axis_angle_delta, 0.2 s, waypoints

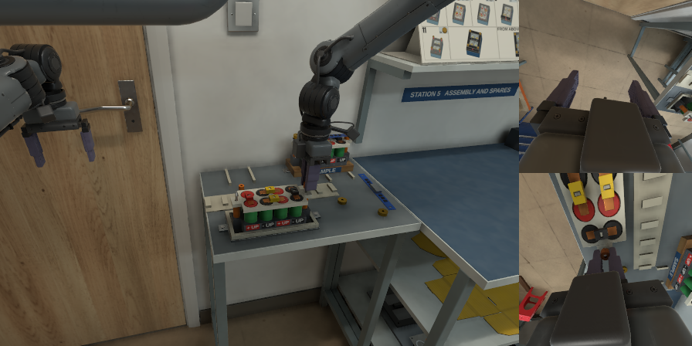R 263 -400 109, 0 1 -100, 100 -7 0, 16. L 418 147 174, 0 0 -100, 0 -100 0, 94. Base. Camera -325 -77 507, 83 -27 -49, -30 -95 2

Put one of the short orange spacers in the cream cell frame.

right position: 0.0 0.0 -0.1; rotation: -0.96 0.10 -0.25 0.3; gripper: 0.0
left position: 0.0 -0.1 0.0
base: 0.0 0.0 0.0
